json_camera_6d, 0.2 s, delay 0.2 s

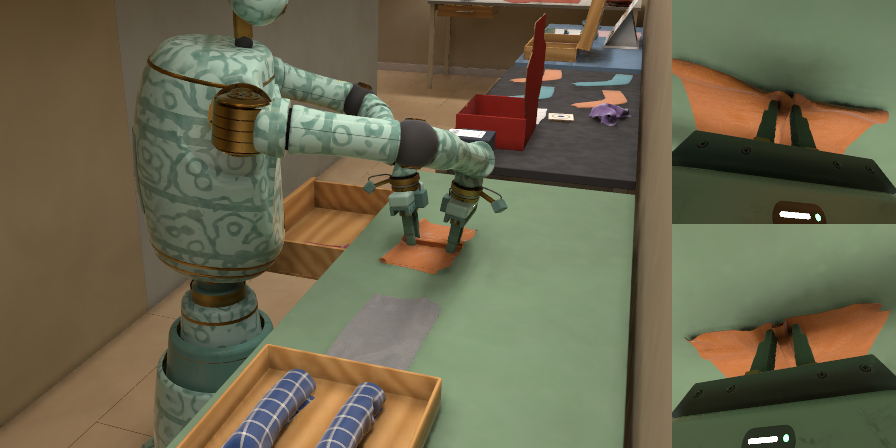R 267 48 1730, -14 89 44, -41 35 -84, 23. L 180 32 1769, 17 94 29, 43 -34 84, 19. Base. Camera 1512, 0 -93 -38
{"right": {"position": [0.267, 0.048, 1.730], "rotation": [0.902, 0.299, -0.312, -0.408, 0.353, -0.842], "gripper": 0.023}, "left": {"position": [0.180, 0.032, 1.769], "rotation": [-0.886, 0.013, 0.464, 0.433, -0.337, 0.836], "gripper": 0.019}, "base": [0.000, 0.000, 0.000]}

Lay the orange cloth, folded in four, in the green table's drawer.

{"right": {"position": [0.267, 0.050, 1.732], "rotation": [0.902, 0.299, -0.312, -0.408, 0.351, -0.843], "gripper": 0.028}, "left": {"position": [0.179, 0.035, 1.771], "rotation": [-0.887, 0.004, 0.462, 0.433, -0.340, 0.835], "gripper": 0.016}, "base": [0.000, 0.000, 0.000]}
